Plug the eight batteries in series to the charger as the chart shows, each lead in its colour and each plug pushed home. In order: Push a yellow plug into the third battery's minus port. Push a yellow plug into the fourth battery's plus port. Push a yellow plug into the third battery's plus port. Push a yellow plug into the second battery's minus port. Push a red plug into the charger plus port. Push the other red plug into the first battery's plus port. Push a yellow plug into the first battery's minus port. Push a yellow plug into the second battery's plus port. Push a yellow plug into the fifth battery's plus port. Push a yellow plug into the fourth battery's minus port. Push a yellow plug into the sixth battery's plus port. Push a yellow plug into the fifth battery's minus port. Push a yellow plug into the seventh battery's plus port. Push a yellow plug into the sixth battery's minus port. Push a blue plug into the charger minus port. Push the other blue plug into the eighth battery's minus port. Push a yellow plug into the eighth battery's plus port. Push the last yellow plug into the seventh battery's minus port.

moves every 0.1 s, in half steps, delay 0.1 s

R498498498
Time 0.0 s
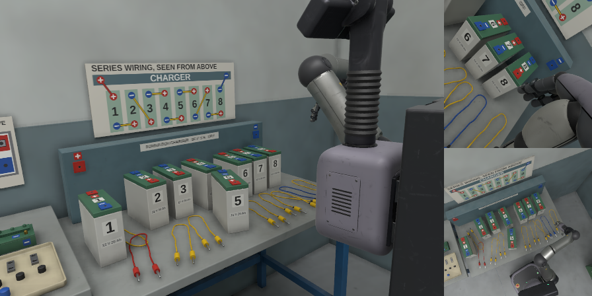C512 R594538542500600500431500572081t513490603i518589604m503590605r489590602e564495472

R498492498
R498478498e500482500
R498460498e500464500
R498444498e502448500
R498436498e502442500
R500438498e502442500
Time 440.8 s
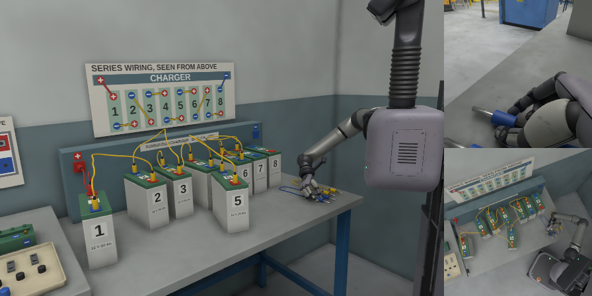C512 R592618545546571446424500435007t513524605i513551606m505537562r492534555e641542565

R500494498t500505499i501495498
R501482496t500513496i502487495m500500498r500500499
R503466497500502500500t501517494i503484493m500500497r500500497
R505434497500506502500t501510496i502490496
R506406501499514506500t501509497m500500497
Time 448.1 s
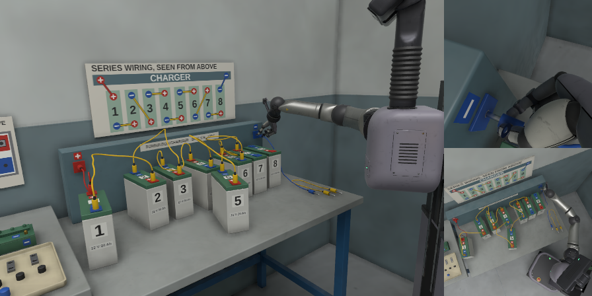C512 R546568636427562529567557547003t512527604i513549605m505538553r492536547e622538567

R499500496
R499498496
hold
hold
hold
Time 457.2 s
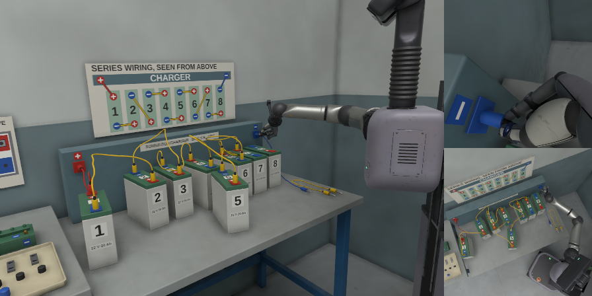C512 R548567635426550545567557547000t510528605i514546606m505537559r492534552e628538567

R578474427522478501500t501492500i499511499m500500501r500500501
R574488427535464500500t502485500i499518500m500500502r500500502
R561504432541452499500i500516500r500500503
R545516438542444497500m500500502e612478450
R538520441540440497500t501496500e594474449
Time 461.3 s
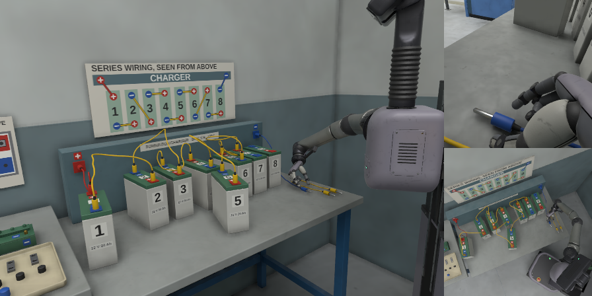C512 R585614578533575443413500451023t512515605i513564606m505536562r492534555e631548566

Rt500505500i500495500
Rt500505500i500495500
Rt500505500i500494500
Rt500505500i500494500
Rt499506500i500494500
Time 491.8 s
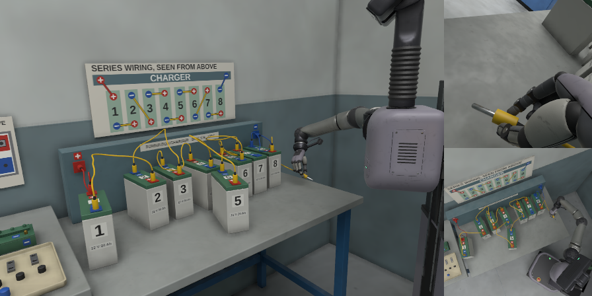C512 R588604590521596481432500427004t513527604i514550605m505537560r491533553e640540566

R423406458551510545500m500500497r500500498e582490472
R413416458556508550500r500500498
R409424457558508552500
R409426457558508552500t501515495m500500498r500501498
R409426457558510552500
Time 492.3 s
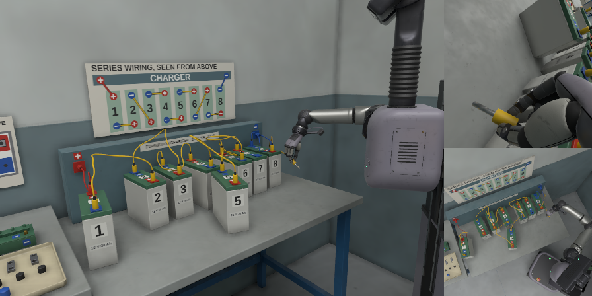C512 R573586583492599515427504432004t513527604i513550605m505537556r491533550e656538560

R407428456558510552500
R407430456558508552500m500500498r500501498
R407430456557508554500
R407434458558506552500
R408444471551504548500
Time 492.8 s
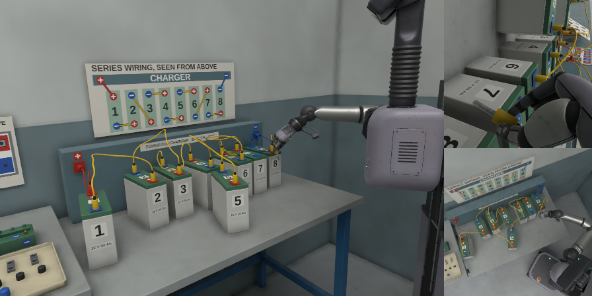C512 R554572577463576553421504439004t513527604i513550605m505537554r491535548e660538558

R412460488542504540500
R429482506529502527500
R448496519
R471502518509500506500
R485502511
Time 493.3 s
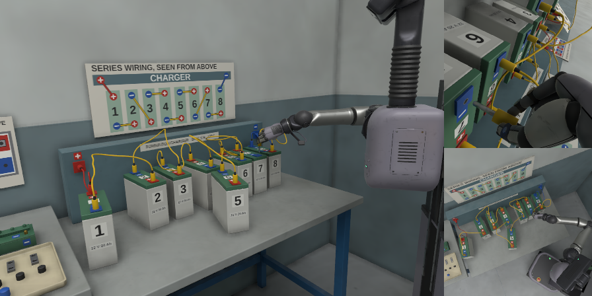C512 R538564576450549571418500442004t513527604i513550605m505537553r491535547e652539562

hold
hold
hold
hold
hold
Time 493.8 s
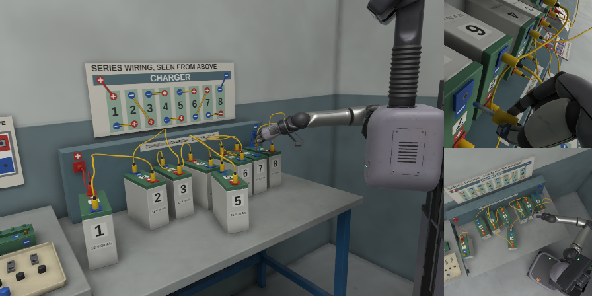C512 R536564578449547572419500442004t513527604i513550605m505537553r491535547e650538563

hold
hold
hold
hold
hold
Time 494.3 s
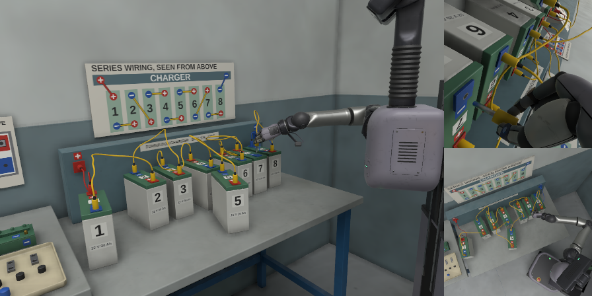C512 R536564578449547572419500442004t513527604i513550605m505537553r491535547e650538563

hold
hold
hold
hold
hold
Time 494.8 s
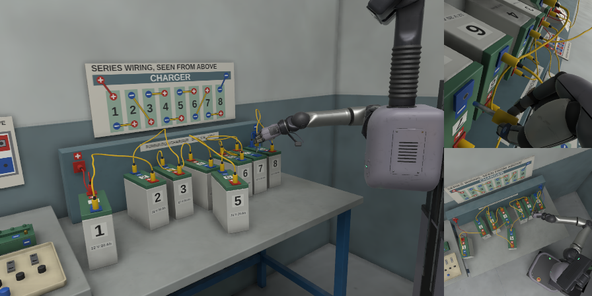C512 R536564578449547572419500442004t513527604i513550605m505537553r491535547e650538563

hold
hold
hold
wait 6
R500500498495500497500
R500500498488500491500
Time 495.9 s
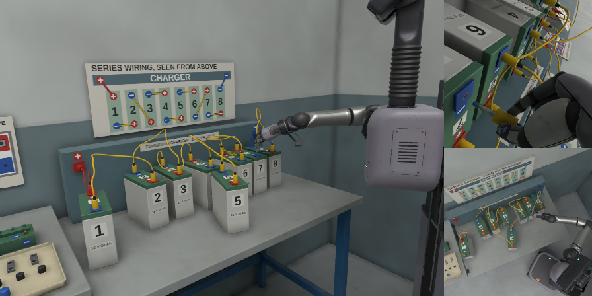C512 R536564578449547572419500442004t513527604i513550605m505537553r491535547e650538563

R500504498488500491500
R500508498490500491500
R500512498
R500516498
R498516498495500497500
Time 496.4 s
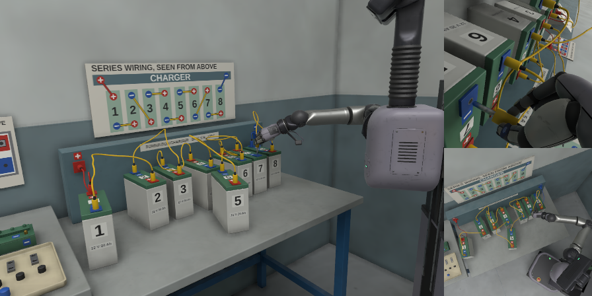C512 R536566578452555568419500442004t513527604i513550605m505537553r491535547e649538563

R498514498493500494500
R498516498493500494500
R498518498
R500522498
R500524498
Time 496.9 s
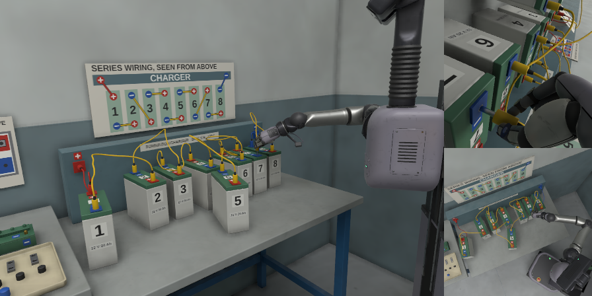C512 R536569577453558566419500442004t513528604i513550605m505537553r491535547e649538563

R500522498
hold
hold
hold
hold
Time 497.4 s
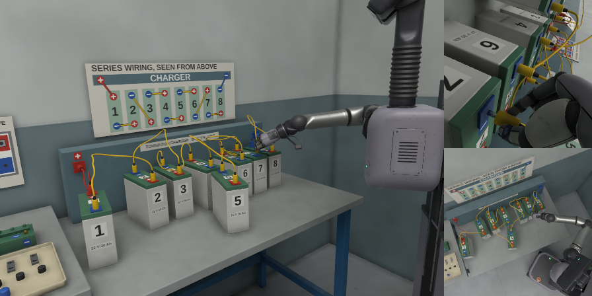C512 R536572577453558566419500442004t511528604i513550605m505537553r491535547e648538563

Rt504513495i502487495r500501500
R500502500497500497500t502507498i501494498
R498500500493500496500t500499500i500501500r500499500
R497494503489500493500t500498500i500501500r500499500
R495486503486500491500t500497500i500502500
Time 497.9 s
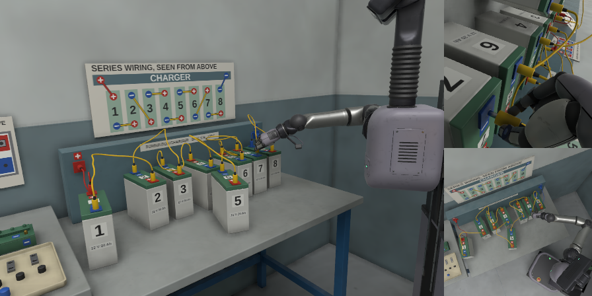C512 R536572577453560565419500442006t511527604i513552605m505537553r491535547e648538563

R495470503484500488500t500496500i500503500
R496460501484500488500i500504500
R498466500t501497500m500500502r500500502
R498478498r500499504
R498490498497500497500i500501500m500499506r500499506
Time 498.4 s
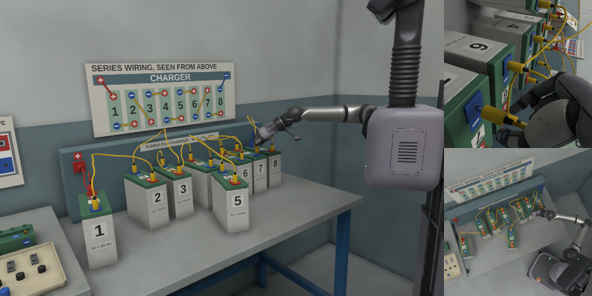C512 R536567578458569559419500442012t511522604i513556605m505537554r491535548e646537564

Ri500501500m500498505
Rt501499501r500500504
Rm500499503
Rt501503500i500496500m500501503r500500502
R500500500497500497500t501506500
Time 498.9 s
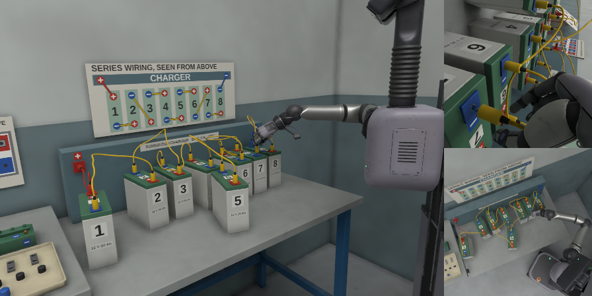C512 R536566578459570558419500442013t512521605i513558605m505535560r491534554e645537564

R498500500493500494500i500495500
R498498500490500491500t500504500i500495500
R498498500488500491500t500504500i500495500
R498498500488500491500t499504500i500495500
R498498500488500491500t500504500i501496500
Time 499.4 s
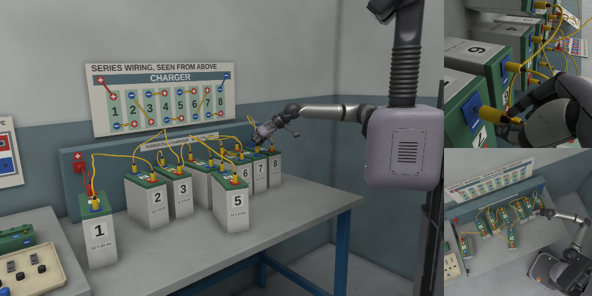C512 R536567578462575554418500442003t513528604i513550605m505536562r491534555e644537565

R498500500489500493500t500502499i501497499
R498502500493500494500t500507498i501492498m500500498r500500499
R500510498t501511496i502489496m500500497r500500497
R500516498
R500520498i502490496m500500497
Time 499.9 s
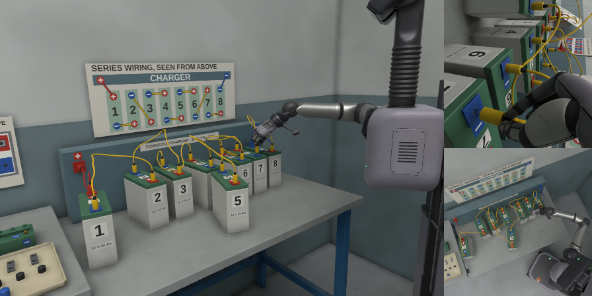C512 R535567578465579550418500442000t512531604i514546605m505536560r491534554e642536565

R500524498t502510497m500500497r500500498
R500528500498500498500r500500498
R500532500m500500497r500500498
R500536500
R500534502m500500498r500501498
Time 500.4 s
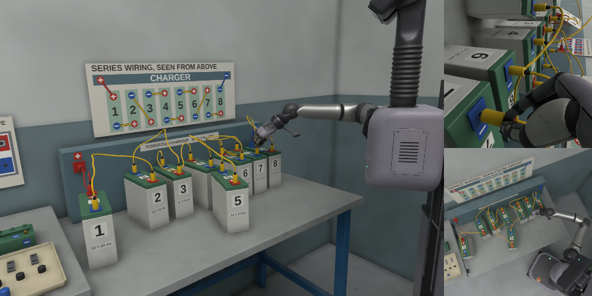C512 R536569578464579549419499442000t511531604i514546605m505537556r491534551e642537565

R500526500m500500498
hold
Rm500501498r500501498
hold
hold
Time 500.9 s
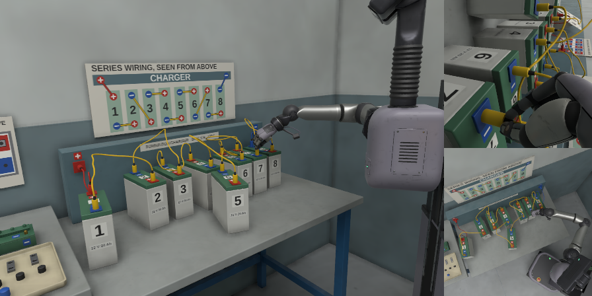C512 R535570578463579550419499442000t510531604i514546605m505537553r491535548e642537565

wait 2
R500510500t503507498i501494498m500500501
R502494498t502493501i499508501m500498503r500499503
R509468490t502478501i499524501m500500505r500498506
R518438475t502473500i499529500m500499505r500498506
R537410453t500477500i499524500m500500504r500500505
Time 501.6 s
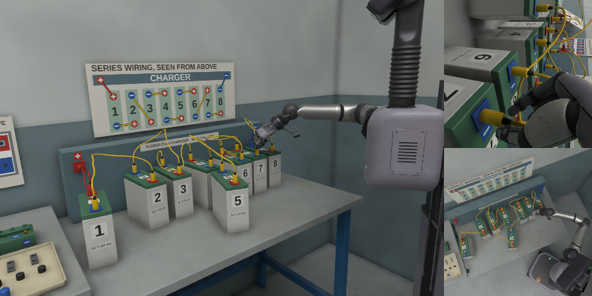C512 R536568577465580549419500442016t512520605i513559606m506537556r491534551e642537565

R558402435t500488499i500511499m500500505r500500503
R577408423
R590420418
R590432418
R585444425
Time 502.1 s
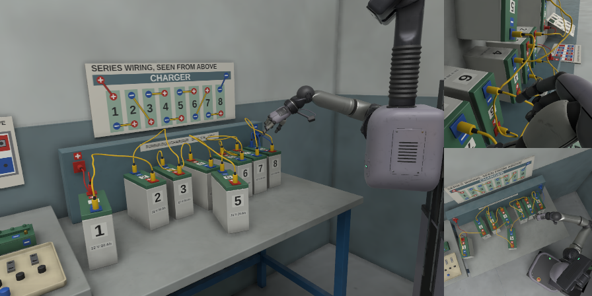C512 R549551564465580549419500442040t512503604i513576605m505537562r491534555e651538562

R567456439e544504479
R549470456
R527482473
hold
R503496495
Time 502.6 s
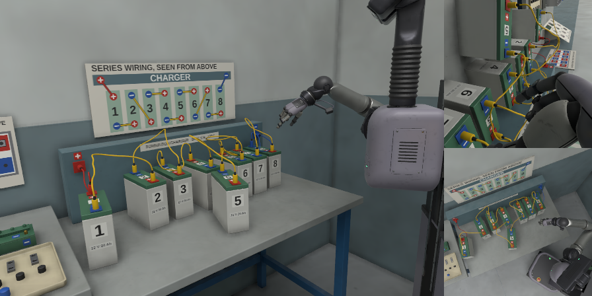C512 R561543554465580549418500442041t512503604i513576605m505537562r491534555e659539559

hold
hold
hold
hold
hold
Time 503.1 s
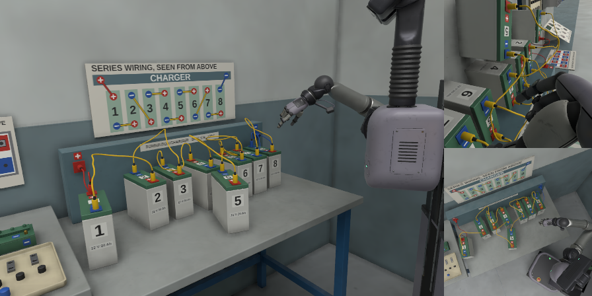C512 R561543554465580549419500442041t512503604i513576605m505537562r491534555e659539558

hold
hold
hold
hold
hold
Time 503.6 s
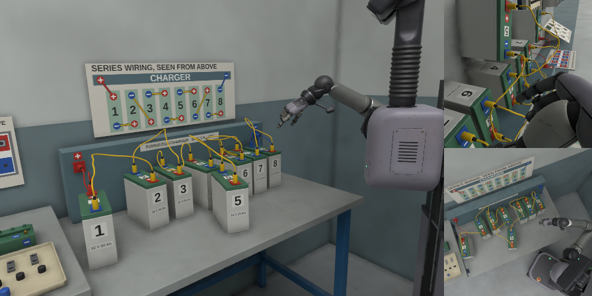C512 R561543554465580549419500442041t512503604i513576605m505537562r491534555e659539558

done
